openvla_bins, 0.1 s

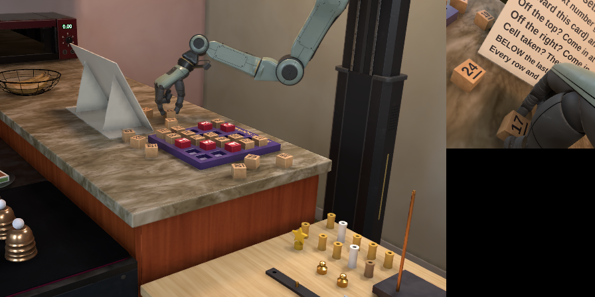R -197 -141 2028, -4 94 33, -90 12 -42, 18, tips 20 30 149, 20 82 150, 8 52 90, -13 49 80. Base. Camera 585, 4 -94 -33

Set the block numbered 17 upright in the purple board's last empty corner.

128 128 128 128 128 128 37 128 132 127 129 125 127 128 128 128 128 128 128 128 128 128
